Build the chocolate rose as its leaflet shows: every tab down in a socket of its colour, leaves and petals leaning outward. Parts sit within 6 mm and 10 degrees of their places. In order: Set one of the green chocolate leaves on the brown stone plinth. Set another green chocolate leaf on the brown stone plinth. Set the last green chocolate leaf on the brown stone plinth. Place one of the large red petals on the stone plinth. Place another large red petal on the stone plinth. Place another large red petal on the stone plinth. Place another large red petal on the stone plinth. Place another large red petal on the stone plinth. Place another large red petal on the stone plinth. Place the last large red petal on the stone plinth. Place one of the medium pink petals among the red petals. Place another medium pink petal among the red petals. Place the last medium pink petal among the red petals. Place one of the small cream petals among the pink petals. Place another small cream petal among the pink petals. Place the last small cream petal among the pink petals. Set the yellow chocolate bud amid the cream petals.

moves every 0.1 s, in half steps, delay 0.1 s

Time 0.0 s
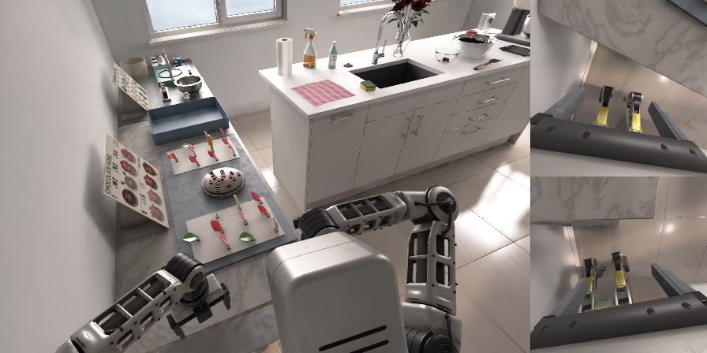C540 R520668338500600500583500555110e588624359 L453681323500600500583500555110e418612262

hold
B499500495
B497500481
B495500463
L503500501 B493500448
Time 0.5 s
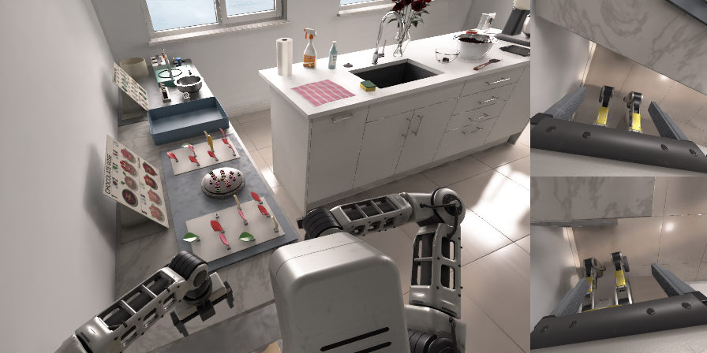C540 R523668338500600500585500552110e590624357 L456681325500600500585500552110e419612264

R503500501 B492501439
B492501436
B492500440
B493500451
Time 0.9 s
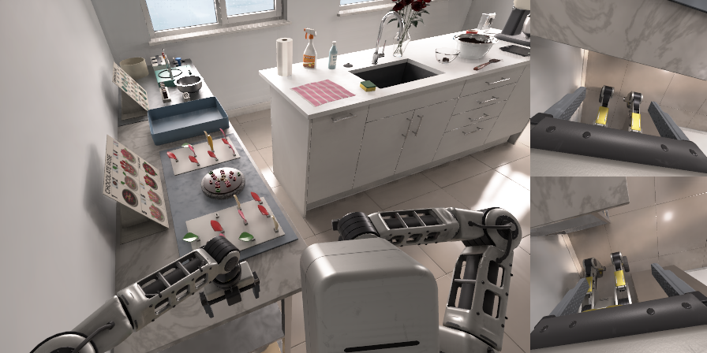C540 R540668334500600500593500536110e609625342 L472681334500600500593500536110e424612280

B496500467
B498500485
R496500502 L497500499 B500500496
B500500499
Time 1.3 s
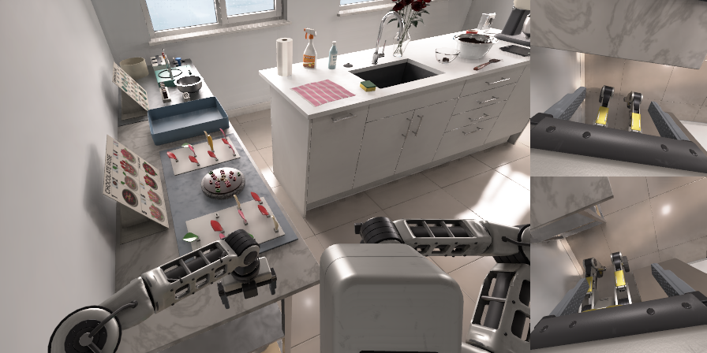C540 R548668331500600500596500528110e619625331 L480681337500600500596500528110e428612289

B500500497
B499500495
B499500494
B499500492
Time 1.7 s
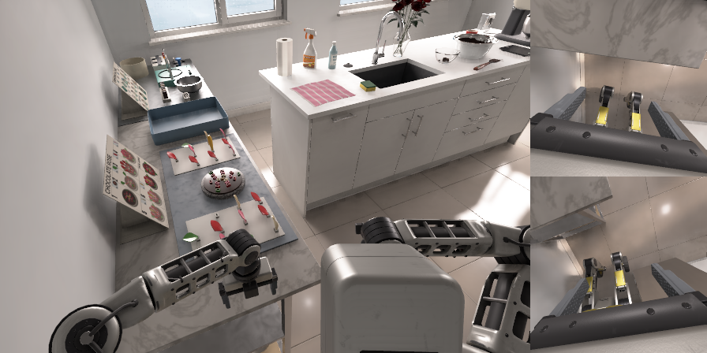C540 R549668331500600500596500527110e620624330 L481681337500600500596500527110e428612289

B499500490
B498500489
B498500488
B498500487
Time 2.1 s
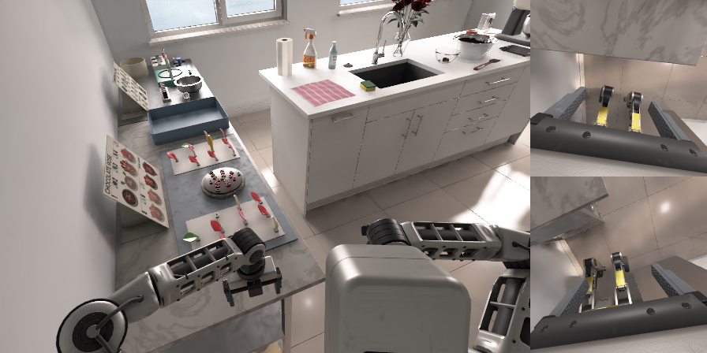C540 R551668330500600500597500524110e622624327 L484681337500600500597500524110e430612291

B498500486
B498500485
L500500500 B498500484
B498500484
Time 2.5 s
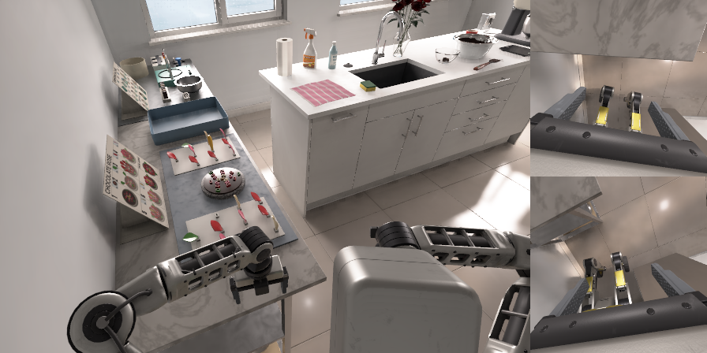C540 R555668328500600500598500520110e625624322 L488681338500600500598500520110e432612294

B498500483
B498500483
B498500482
B497500482
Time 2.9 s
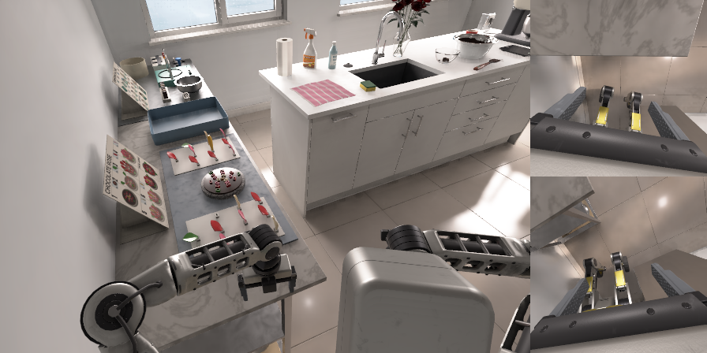C540 R559668325500600500599500515110e629624316 L493681340500600500599500515110e435612298

B497500482
B498500483
B498500483
B498500483
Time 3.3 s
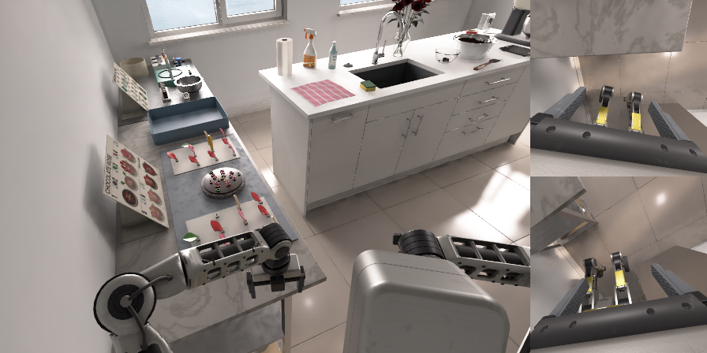C540 R563668323500600500600500510110e633624310 L498681340500600500600500510110e438612302

B498500483
B498500484
B498500485
B498500486
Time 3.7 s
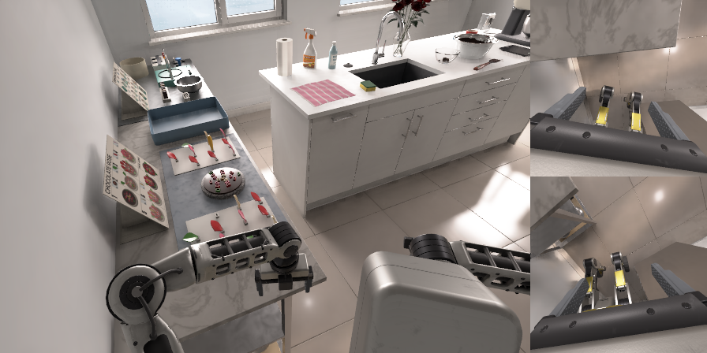C540 R567668320500600500600500505110e636624304 L503681341500600500600500505110e441612306

B498500487
B498500488
B498501489
B499501491
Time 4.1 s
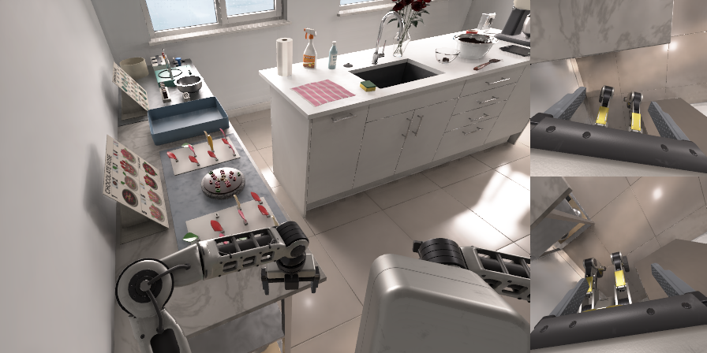C540 R570668317500600500600500501110e639624298 L507681341500600500600500501110e444612309

B499500492
B499499493
B499500495
B500500497
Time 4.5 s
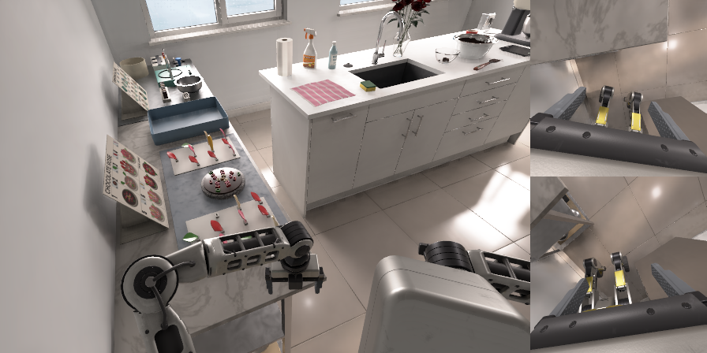C540 R572668316500600500600500499110e640624295 L509681341500600500600500498110e445612310

B500500498
hold
hold
R499500498
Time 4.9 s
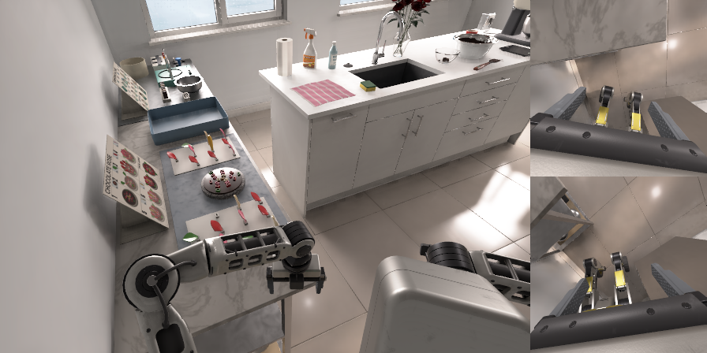C540 R572668316500600500600500498110e640624294 L510681341500600500600500498110e446612311

hold
hold
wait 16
B502500493
B506500478
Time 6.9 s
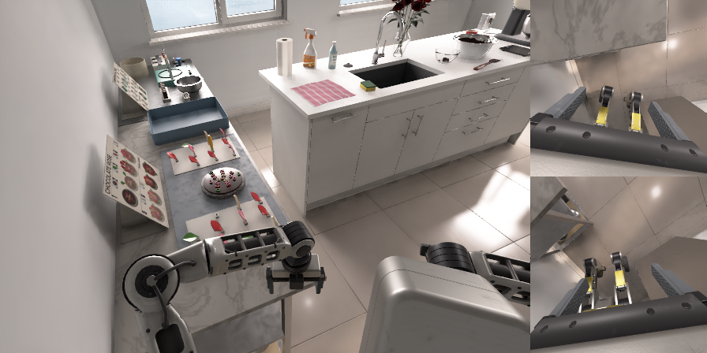C540 R572668316500600500600500498110e640624294 L510681341500600500600500498110e446612311

B511500460
L503500501 B515499446
R502500499 L503500501 B517499437
B518499434
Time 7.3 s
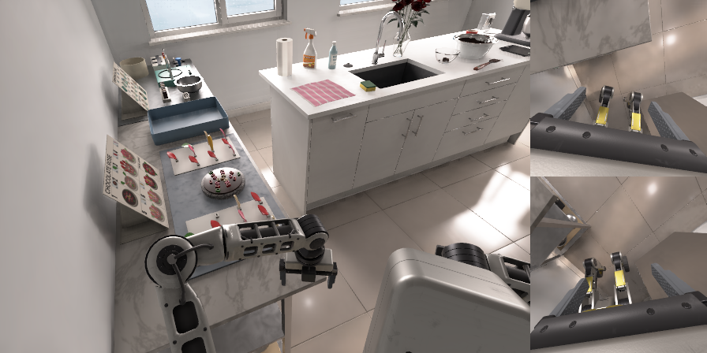C540 R580668315500600500599500488110e645624286 L520681347500600500599500488110e454612323

R502500499 B517499437
B515499445
R500500500 B511499458
B506500475
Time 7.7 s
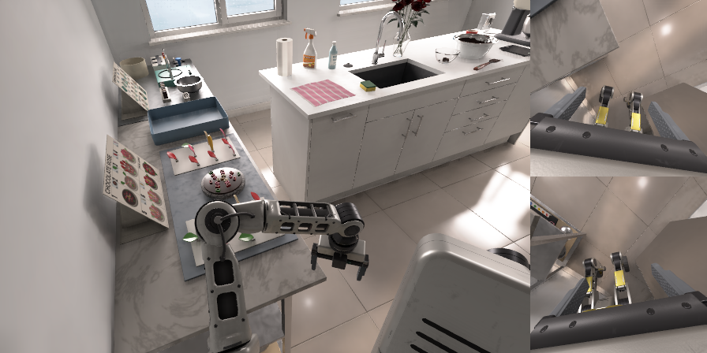C540 R594668311500600500595500469110e653625271 L541681354500600500595500469110e471612343

B504500490
R496500502 L496500500 B509500492
R499500503 B521500484
B534499473
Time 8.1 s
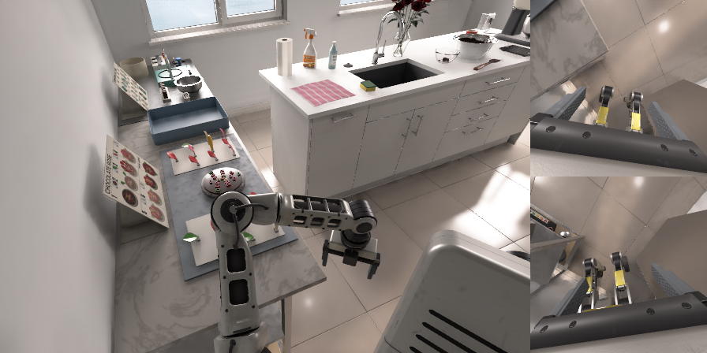C540 R597668310500600500593500464110e654624267 L547681355500600500593500464110e477612349

L503502503 B546498463
B555498456
R502502499 B561498451
L503500501 B564497448
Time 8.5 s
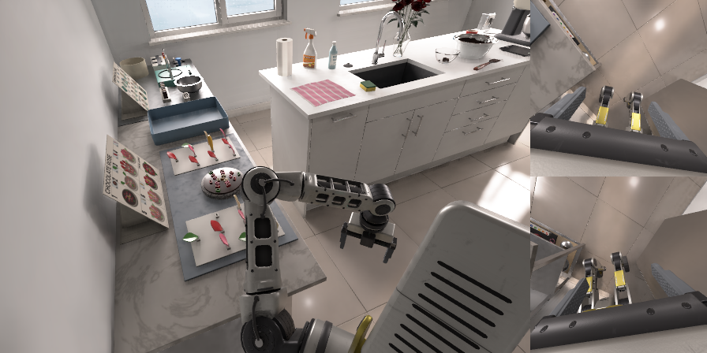C540 R610668320500600500589500455110e662624272 L565681370500600500589500455110e494612371

B564497447
B562497449
B557497453
B550498459
